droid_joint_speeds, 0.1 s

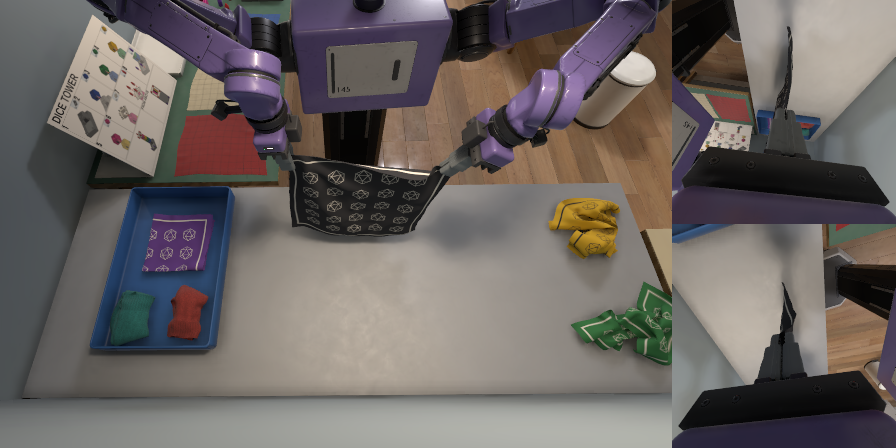R joints 169 49 39 122 -12 -96 -5, 373 -194 1171, 1 10 -99, -99 13 0, 6. L joints 149 51 50 114 124 82 104, 414 121 1170, -6 -47 -88, 99 -13 0, 2. Torso joints 775. Base. Camera 786 -124 1757, -42 2 -91, 8 100 -1

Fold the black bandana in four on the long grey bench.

[-0.33, 0.26, 0.16, 0.23, -0.40, 0.05, 0.22, 0.98, -0.09, 0.09, -0.10, 0.21, -0.08, -0.26, 0.11, 1.00, -0.002, 0.000, 0.000, 0.00]
